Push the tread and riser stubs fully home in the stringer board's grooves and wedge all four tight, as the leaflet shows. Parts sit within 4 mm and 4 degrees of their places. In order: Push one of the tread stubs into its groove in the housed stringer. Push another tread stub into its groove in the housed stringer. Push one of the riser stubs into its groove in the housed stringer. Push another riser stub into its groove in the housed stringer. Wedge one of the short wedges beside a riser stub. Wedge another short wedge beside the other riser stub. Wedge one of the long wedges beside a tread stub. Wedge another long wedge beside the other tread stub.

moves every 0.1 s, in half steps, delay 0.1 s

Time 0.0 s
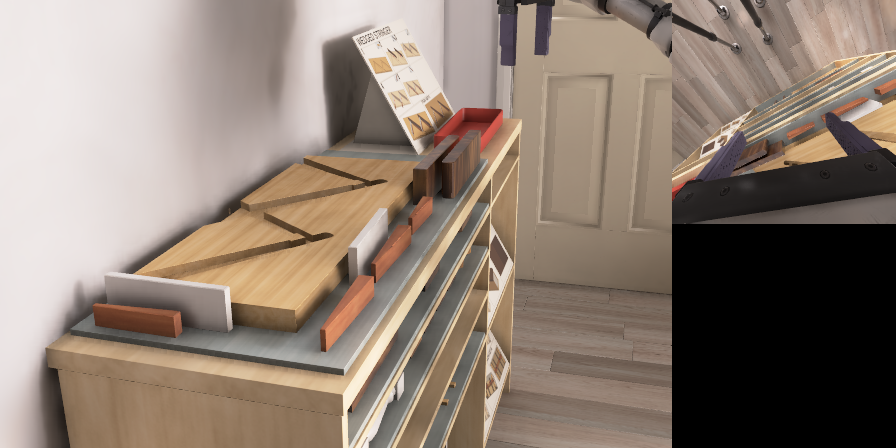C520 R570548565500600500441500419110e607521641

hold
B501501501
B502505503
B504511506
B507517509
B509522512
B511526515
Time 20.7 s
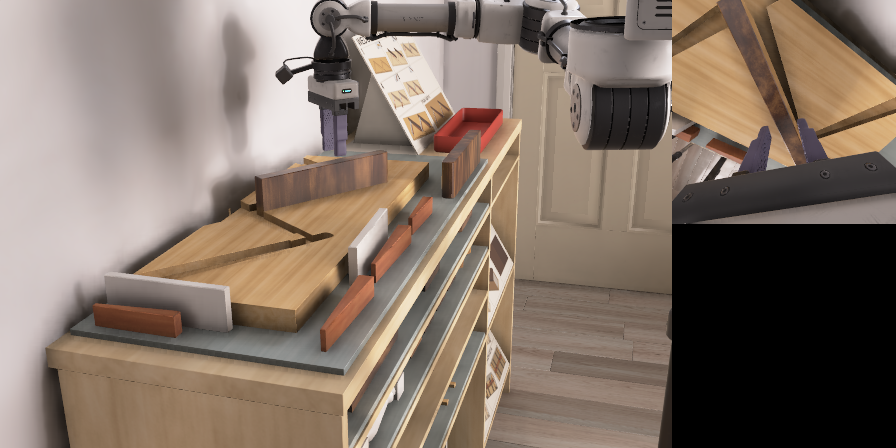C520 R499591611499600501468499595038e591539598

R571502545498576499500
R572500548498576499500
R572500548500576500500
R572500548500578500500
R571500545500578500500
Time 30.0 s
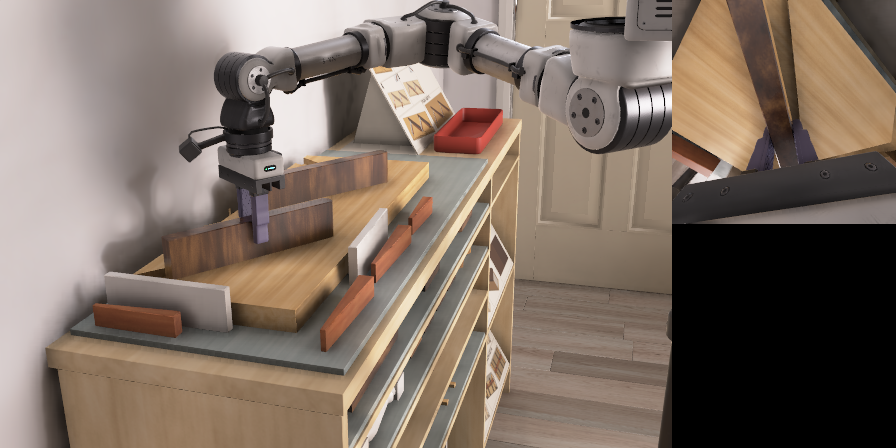C520 R466604534499600501443499582025e541541585

R500506500498500499500
hold
R500498500
R500496500
R500484500
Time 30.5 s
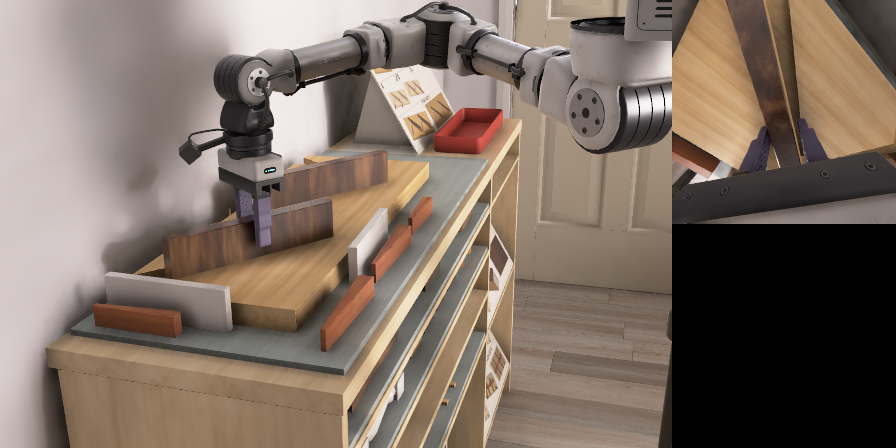C520 R466605534499600500443500582038e540541585

R500468500
R500446500
R497436498500502500500
R487450484500514500500
R475474463501528498491
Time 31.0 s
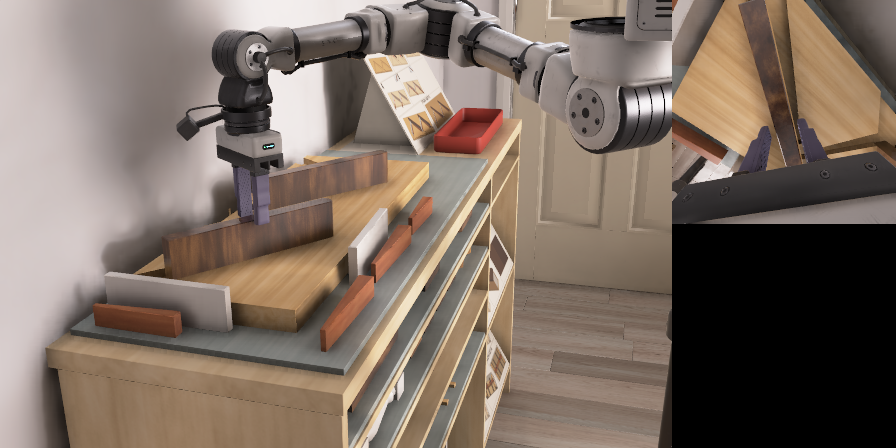C520 R466593533499600500444500583038e540535584

R457492436501546498500
R443498414500562500500
R436502399500572500500
R434508395502574501500
R436526399502570501500
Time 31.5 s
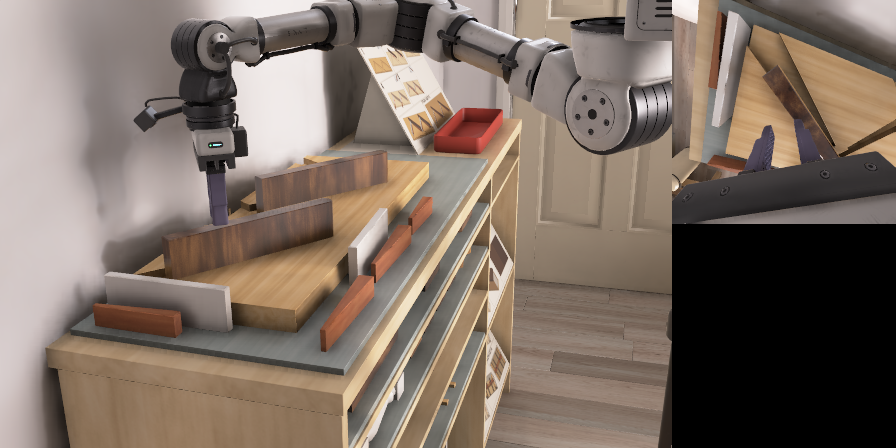C520 R453591513500600500491500600029e521532567

R443544411500564500500
R457546436499548502500
R473536459500530503500
R488518482500514503500
R496508495500506500500
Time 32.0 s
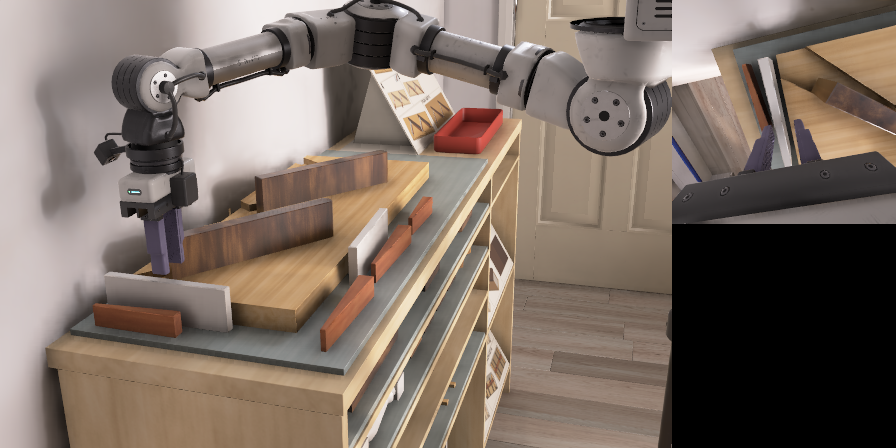C520 R441600495500600500534500594029e511536553

hold
R500500500
R500504500
R500524497499498502500
R500546497
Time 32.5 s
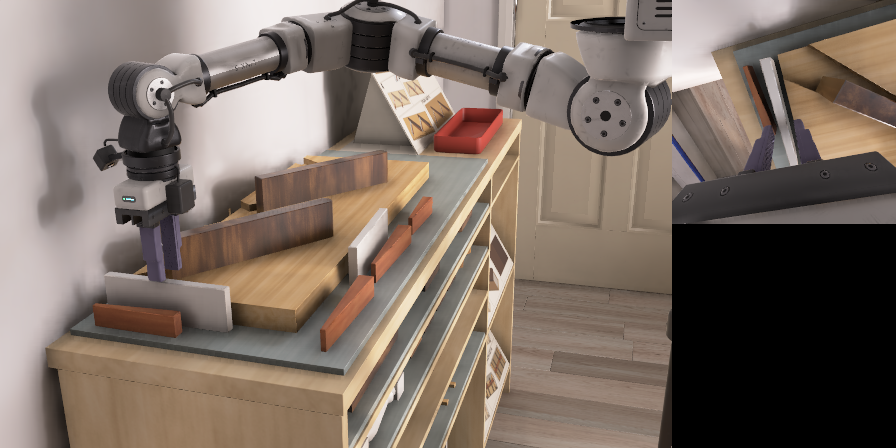C520 R441601495500600500535500594029e510537553

R498544499
R500528500
R500514500
R501508498500500500471
hold
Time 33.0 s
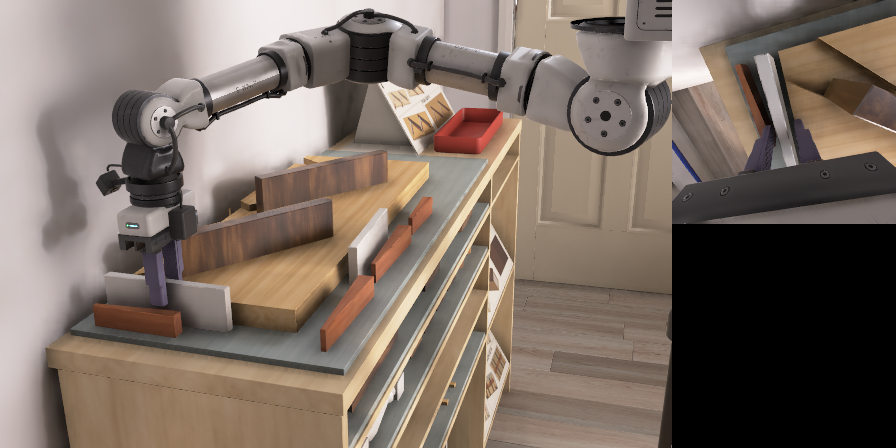C520 R441609495499600500535500594029e510541553

R500500500
hold
hold
hold
R500498500
R500484500
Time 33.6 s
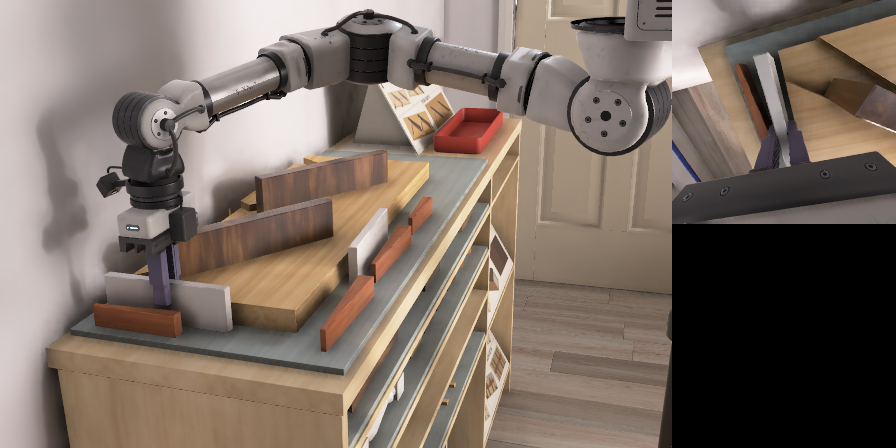C520 R441610495499600500535500594012e510541553

R500466500
R500438500
R499418502
R501406508
R505406521500502500500
